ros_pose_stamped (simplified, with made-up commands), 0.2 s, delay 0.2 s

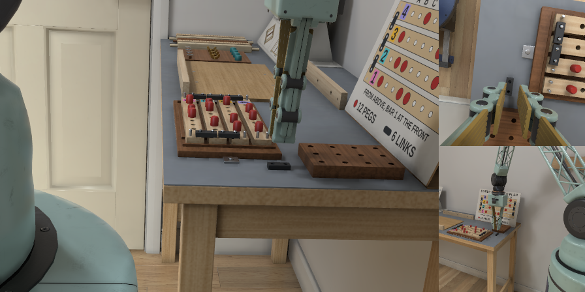R 591 -348 70, 2 3 -100, 100 0 2, 21. Camera -285 -147 327, 94 -12 -32, -10 -99 6
pose: {position: {x: 0.5912, y: -0.3483, z: 0.0698}, orientation: {x: -0.709, y: -0.705, z: -0.016, w: 0.004}}
gripper: {position: 0.0208}

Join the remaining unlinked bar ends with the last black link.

pose: {position: {x: 0.5870, y: -0.3478, z: 0.0678}, orientation: {x: -0.706, y: -0.708, z: -0.001, w: 0.000}}
